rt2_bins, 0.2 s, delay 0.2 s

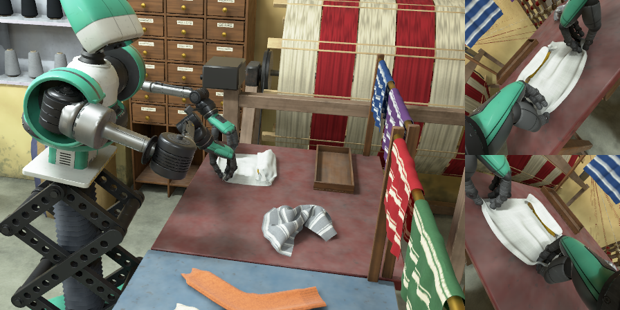R 420 136 814, 5 2 -100, 92 38 6, 0, tips 16 42 123, 21 56 125, 4 56 125, -13 52 122, -28 54 109. L 403 332 815, 5 -3 -100, -91 40 -6, 12, tips 15 -35 123, 21 -61 125, 4 -63 125, -13 -59 122, -28 -61 109. Base. Camera 562 -1357 1513, -7 92 -39, 100 9 3

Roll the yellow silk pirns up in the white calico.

0 128 128 128 128 128 128 255 128 128 128 128 128 128 128 128 128 128 128 128 128 128 128 128 128 128 128 128 128 234 128 132 130 128 127 128 128 129 128 128 127 128 128 126 128 128 128 128
